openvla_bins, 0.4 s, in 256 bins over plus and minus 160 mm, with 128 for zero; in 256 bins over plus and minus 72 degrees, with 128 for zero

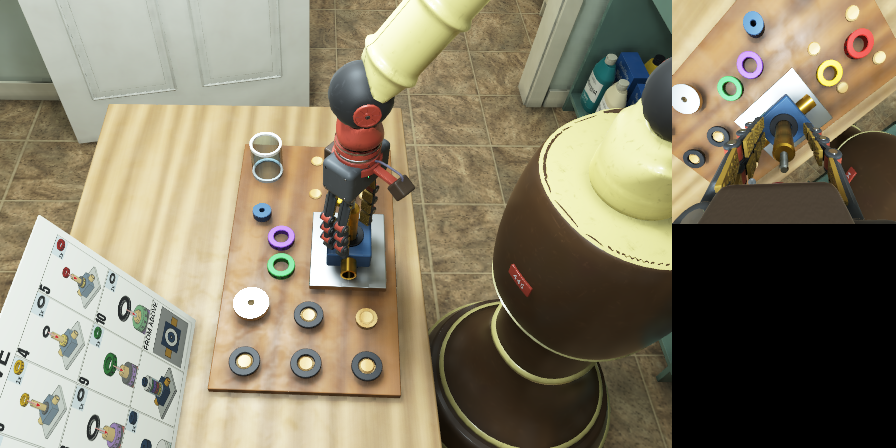R 25 7 971, -2 60 80, 64 -60 47, 62. Camera 864, 4 -60 -80

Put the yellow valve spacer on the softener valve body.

129 103 96 128 134 135 120
